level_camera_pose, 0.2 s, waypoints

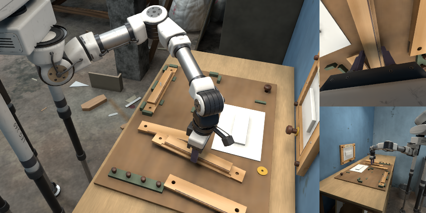R 111 711 547, -6 100 2, -48 -1 -88, 48. Base. Camera 1594, -1 68 74, 100 2 0
R528678387494600502452499412048 B500500500

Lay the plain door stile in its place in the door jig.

R528678387494600503452500412025 B500499500
